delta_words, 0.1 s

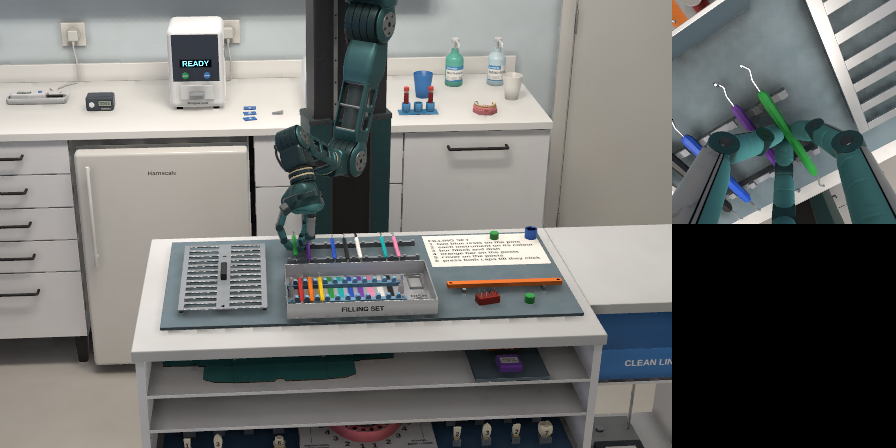R -87 1097 2326, -12 99 -1, -56 -6 82, 7, tips 0 -9 152, 14 8 154, -8 5 152. Base. Camera 1139, 0 41 91, 100 0 0

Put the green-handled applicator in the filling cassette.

R right 11 up 22 near 24 tipleft 1 close 7t500503498i485491492m506497497 B500500500
